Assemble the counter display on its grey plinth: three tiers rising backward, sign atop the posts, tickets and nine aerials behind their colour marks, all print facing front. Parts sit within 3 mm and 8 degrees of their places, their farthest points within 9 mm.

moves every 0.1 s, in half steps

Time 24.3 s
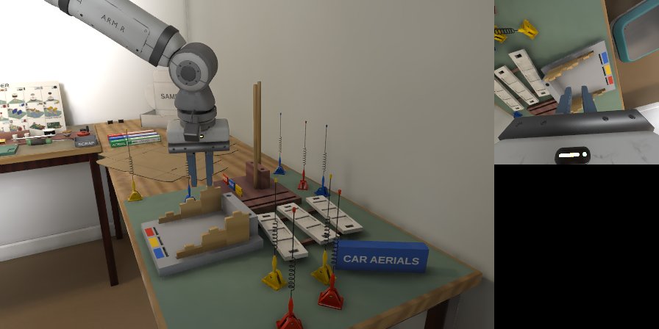C519 R478567411498598519401501485019e396467401

R524496457500466500500
R520502464500476500500
R514508475500488500500
R508508488
hold
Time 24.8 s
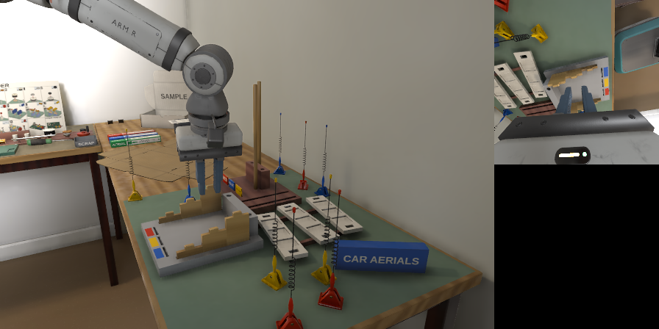C519 R482568404494598518404500471019e400472398

hold
R500498500
hold
B502500500
B509500500
B518500500
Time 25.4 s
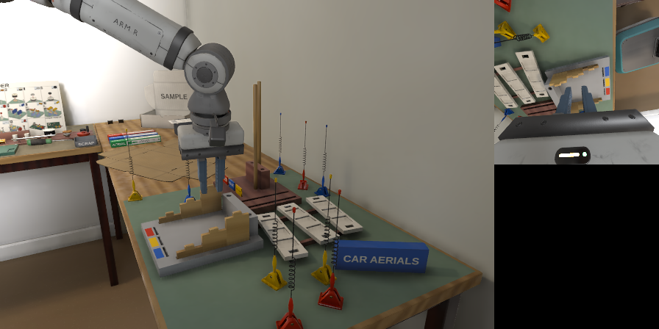C519 R483568405495598518404500471019e402472398

B528500500
B536500499
B542500499
B546500499
B548500498
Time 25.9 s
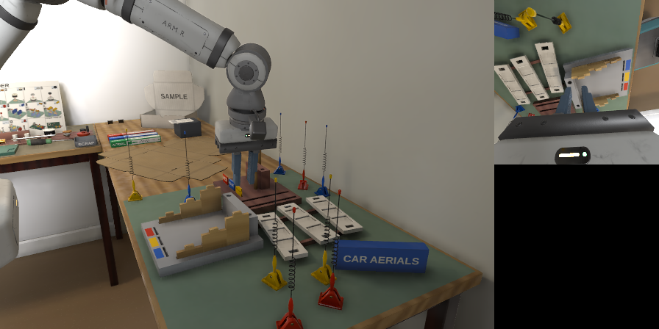C519 R498568414495598518404500471019e417472408

B547500498
B544500498
B538500498
B530500498
B521500497
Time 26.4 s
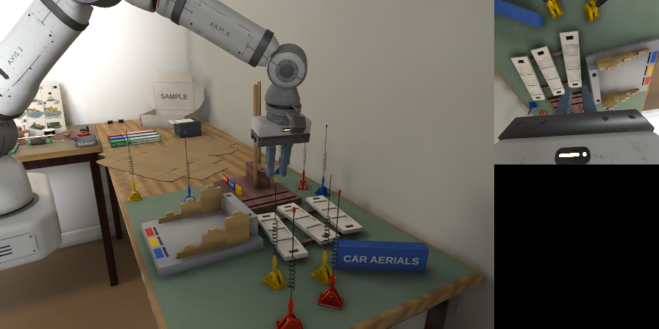C519 R516568425494598518404500471019e434472418

B511500497
hold
hold
hold
hold
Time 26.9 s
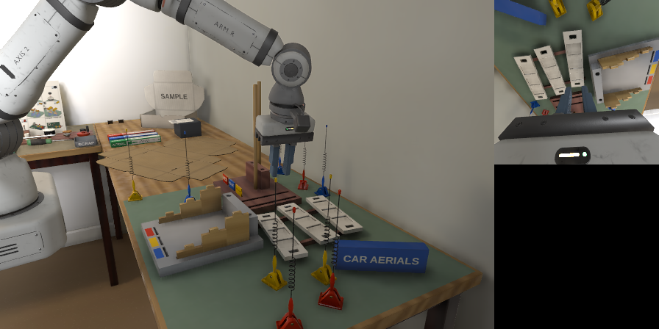C519 R518568426495598518404500472019e436472420

hold
hold
R500508500500500500539 B500500500
R499522502
R499550502
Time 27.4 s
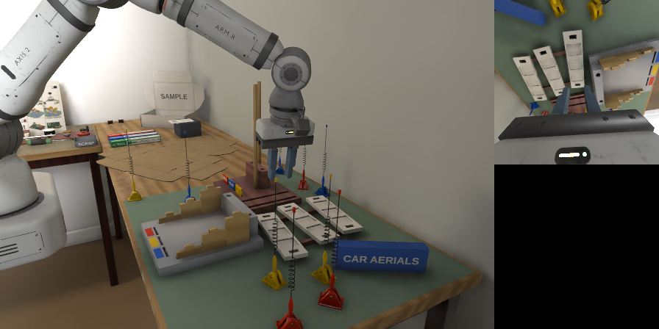C519 R518571426495598518404500471033e437472420

R499574502
R499596502
R501602503
R500594500
R500578500
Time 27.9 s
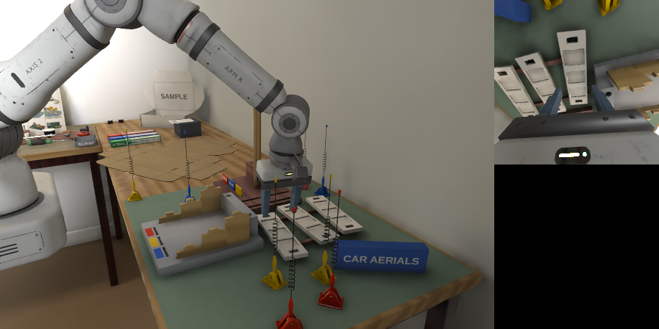C519 R518594427494598518404500471058e445481419

R501554498
R500536500
R500516500
hold
R500498500
hold
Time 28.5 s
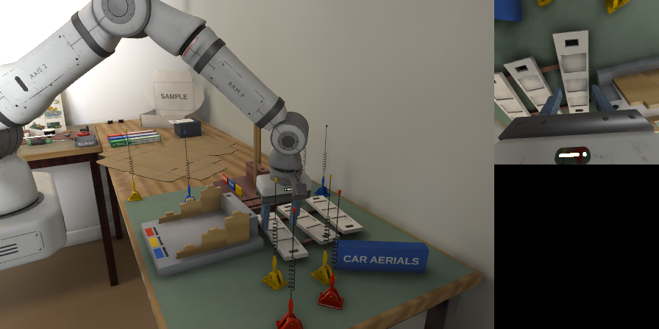C519 R518600427494598518404500471058e448486419

hold
R501506498501498498504
R501512498
R500518500
R500520500
R500520500
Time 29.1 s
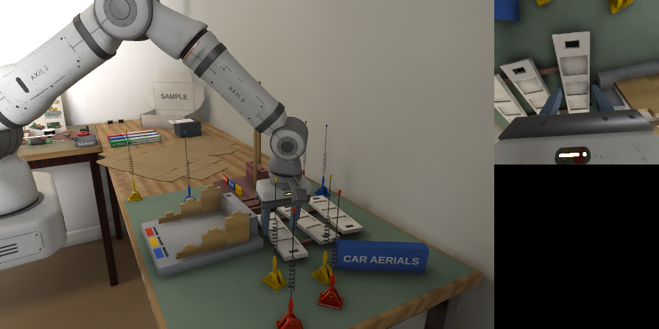C519 R518603427495598518404501470058e449487419

R500516500
R500508500
hold
hold
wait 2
R500500500500500500481
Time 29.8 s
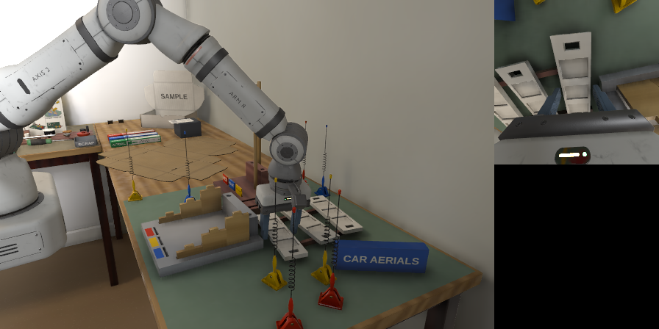C519 R518606426495598519404501470062e450488419

hold
hold
hold
hold
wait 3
R500482500
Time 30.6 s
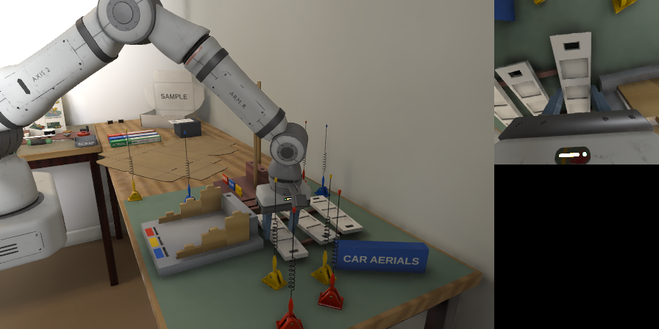C519 R518606426495598518404501470051e450488419

R500462500
R498434499500498500500
R497418501
R497414501500496500500
R493426502500496500500
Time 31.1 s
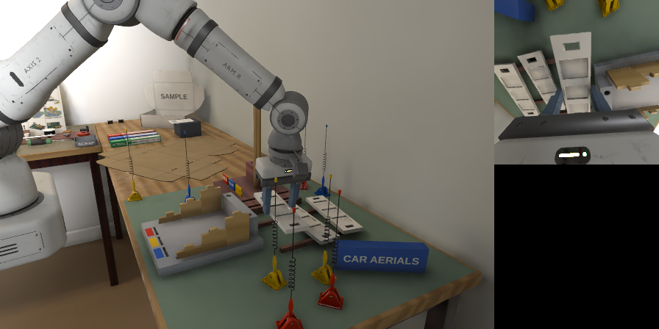C519 R517588427495598518405501469051e444480419

R477446499500496500500
R461460498500496500500
R436470496500496500500
R418478495499494502500
R397488494499494502500
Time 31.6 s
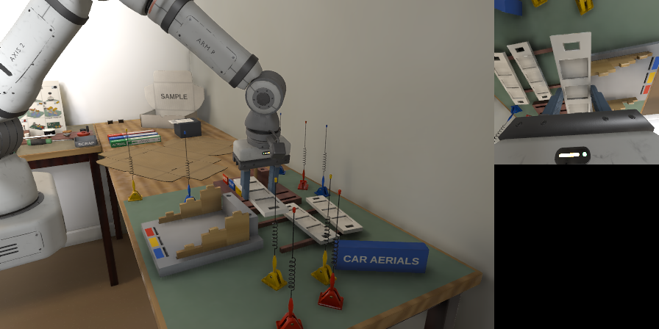C519 R504580426494598518406501465051e433469420

R387496493499494502500
R380504493500494500500
R381508492500492500500
R387516491501492503500
R399520493501494503500
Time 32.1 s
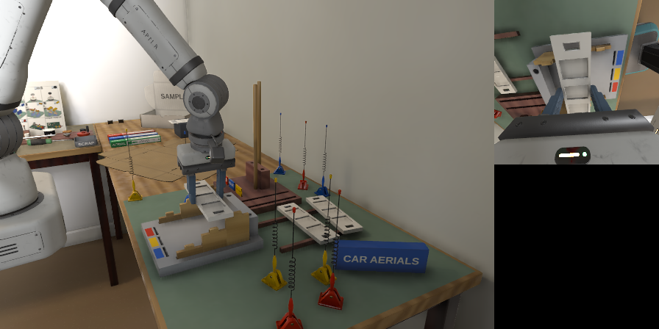C519 R475582424493598518409501460051e417457419

R413530496499494502500
R428536496
R446544498500496500500
R463546497
R478542497
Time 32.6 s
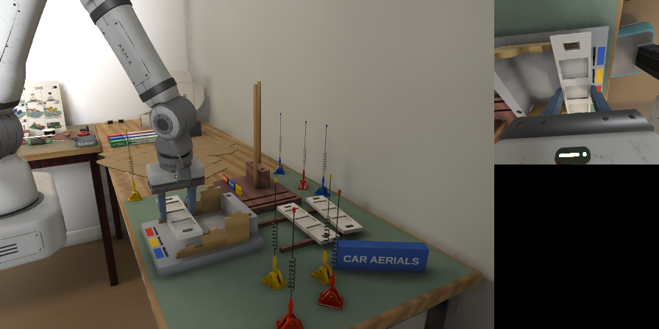C519 R460592423492598518410501457051e415456418

R488534498
R498518499
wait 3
R500500500
hold
R504502501
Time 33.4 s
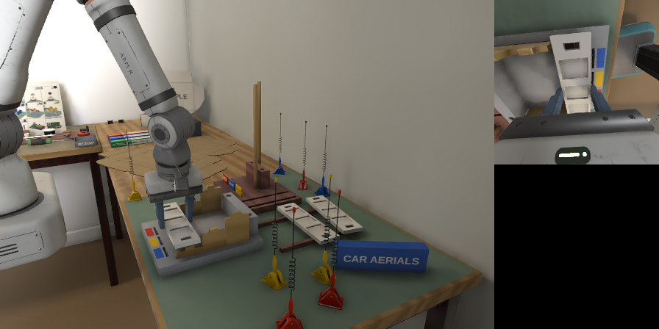C519 R459596423492598518410501457051e418458418

R507504504
R507506504
R506508502
R502510501
R500510500
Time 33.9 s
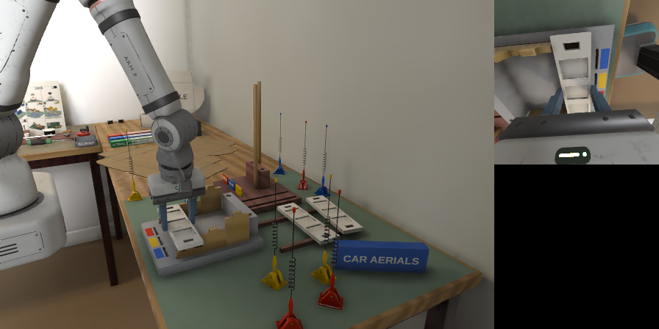C519 R461598424492598518410501457051e420459418

R498510499
R500510500
R500510500
R500510500
R500510500
